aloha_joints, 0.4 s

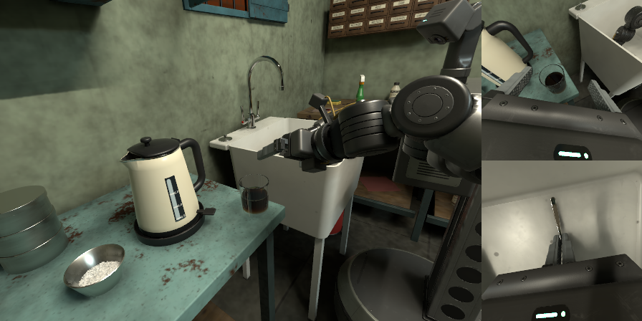R joints 74 -10 -98 52 -58 -8 -123, 576 110 24, 13 29 -95, 99 2 14, 5. L joints 90 124 -57 138 -48 18 -99, 332 496 436, 82 -26 -50, -48 -79 -38, 110. Torso joints 524. Camera 97 929 651, 59 -70 -40, -78 -62 -8
[1.562, 2.166, -1.000, 2.407, -0.846, 0.323, -1.726, 1.00, 1.290, -0.173, -1.702, 0.901, -1.014, -0.131, -2.155, 0.04, 0.524]

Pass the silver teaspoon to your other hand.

[1.448, 2.107, -0.728, 2.327, -0.934, 0.539, -1.734, 0.66, 1.399, -0.064, -1.597, 1.193, -1.127, -0.165, -2.008, 0.04, 0.524]
